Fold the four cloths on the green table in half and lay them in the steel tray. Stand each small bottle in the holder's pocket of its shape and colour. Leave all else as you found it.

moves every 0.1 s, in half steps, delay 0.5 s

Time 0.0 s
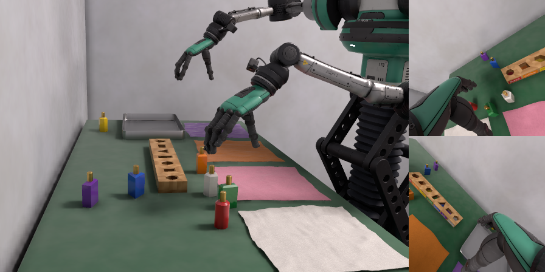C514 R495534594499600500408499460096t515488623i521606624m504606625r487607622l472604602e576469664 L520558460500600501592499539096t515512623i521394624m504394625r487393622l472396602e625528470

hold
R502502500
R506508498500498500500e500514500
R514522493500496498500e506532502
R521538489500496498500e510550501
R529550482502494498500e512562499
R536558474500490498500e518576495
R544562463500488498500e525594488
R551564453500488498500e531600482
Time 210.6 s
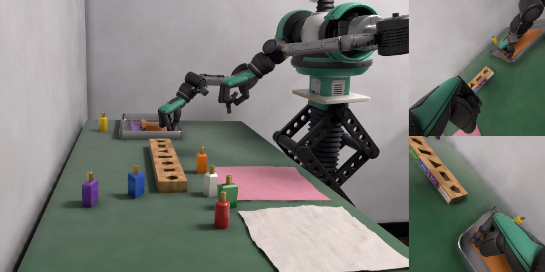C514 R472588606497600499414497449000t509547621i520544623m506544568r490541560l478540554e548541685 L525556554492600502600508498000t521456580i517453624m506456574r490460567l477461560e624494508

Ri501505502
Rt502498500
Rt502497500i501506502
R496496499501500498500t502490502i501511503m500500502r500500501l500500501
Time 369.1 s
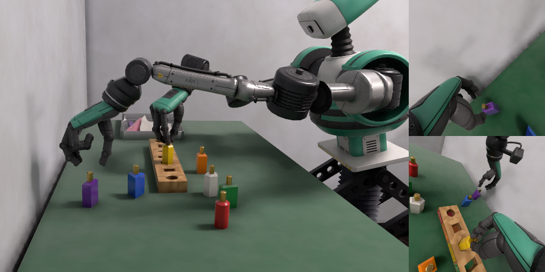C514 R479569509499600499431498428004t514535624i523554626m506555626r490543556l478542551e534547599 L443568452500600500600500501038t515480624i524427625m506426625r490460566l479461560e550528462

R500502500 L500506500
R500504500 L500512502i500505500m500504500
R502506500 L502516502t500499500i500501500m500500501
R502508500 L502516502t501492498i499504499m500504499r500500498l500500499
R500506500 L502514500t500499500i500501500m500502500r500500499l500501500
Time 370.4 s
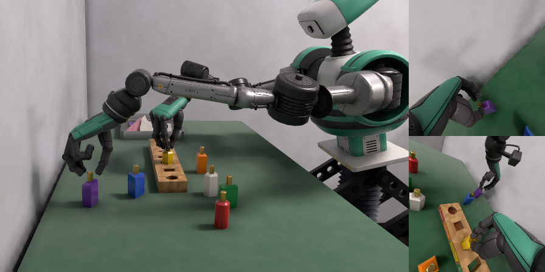C514 R479573509499600499431498428004t514535624i523554626m506555625r490543556l478542551e534549600 L443574453500600500600500502018t516468623i523436624m506434624r490460565l479461559e551531462

R500504500t501507498i500497499m500496498 Lt500496500i500504500m500503500
Rt500502499i500499499m500499499 Lt500494500i500506500m500506500
Rt500499500i500501500m500501500 Lt500494500i500506500
Rt500499500i499502500m500501500 Lt500495500i500506500m500506500
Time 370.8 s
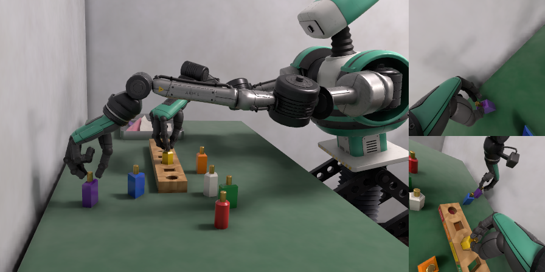C514 R479573509498600499431498428004t514535624i523554626m506555625r490543556l478542551e534549600 L444575453500600500600500502022t515471624i523434625m506434625r490460566l479461559e551532461

Rt500498500i500502500m500502500 Lt500495500i500506500m500506500
Rt500498500i500503500m500503500 Lt500495500i500507500m500506500
Rt500495500i500508500m500508500r500499501l500499501 Lt499500500i500507500m500501500
Rt500490500i500513500m500512500r500499502l500499504 Lt500497499i500502499m500503499
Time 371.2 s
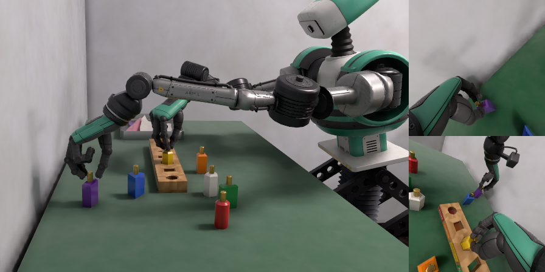C514 R479573509498600499431498428005t514535624i524554625m507555625r490543556l478542551e534549599 L444575453500600500600500502016t515468625i523438626m506437626r490460566l479461559e551532461

Ri500512500m500511500r500498506l500499503 Lt500492497i499502498m499505497r500500499l500500499
Rt501495500r500499504l501499505 Lt501488496i499503498m499506497r500500497l501500497
Rl501499504 Lt500492498i500501499m500505498
Rr500498503l501499504 Lt500494498m500505498r500500497
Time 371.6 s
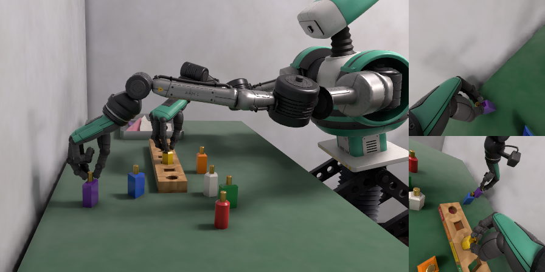C514 R479574509499600499431499428011t514532624i523557625m506558625r490543556l478542551e534549599 L444575453500600500600500502006t516465625i524445626m507442627r490460566l479461559e551532461

Rr500498503 Lr500500497l500500498
Rr500499503 Lt499494498l500500498
Rr500500502l500500501 Lr500500497l500500498
hold
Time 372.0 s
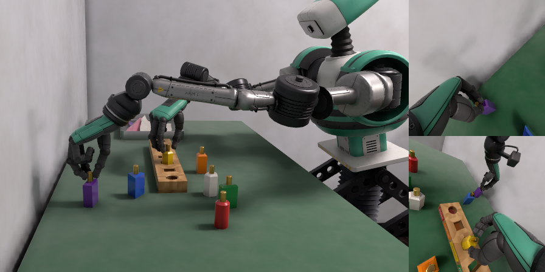C514 R479574509499600499431499428032t515523624i523570625m507570625r490541561l478540556e534549600 L444576453500600500600500502003t516463624i523448625m506442626r490460564l479461557e551532461

Rr500501501 Lr500499498l500499498
R502498500r500501501
R502492500 L500494500
R500484502 L500488500m500506497r499499499l500499499
R500474502 L502480502
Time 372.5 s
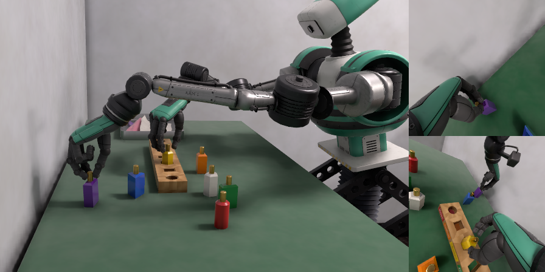C514 R479574509499600499431498428032t515523624i523570625m507570625r490539565l479539559e534549600 L444575453500600500600500502004t516463624i524447625m506442626r490460560l479461554e551532461

R502468506e494480506 L502474506e502484496
R501464516 L504470510
R501464530500502500500 L507470514500498500500t499493498r500499499
R500464542500504498500 L511472524t499492498m499507497
R500464554500506498500 L515472533500498500500t499491497i499502500r500499499
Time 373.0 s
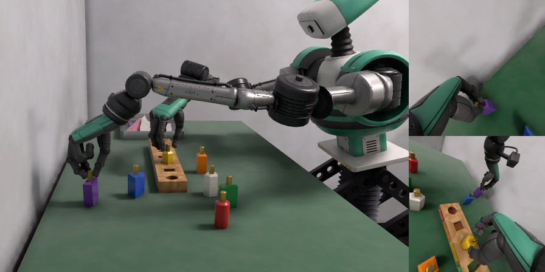C514 R479572509499600499431499428032t515523624i523570625m507570625r490540566l479539560e534548599 L443575453500600500600500502003t516463624i524447625m506442626r490459558l478459552e551531461

R500466562500506498500 L517472537500496500500r500499499l500499499
R499470566502506498500 L516474541500496500500t499491497
R501476568502508498500 L516480547500496500500i500502499r500499499
R503482568502508498500 L516486553500496500500
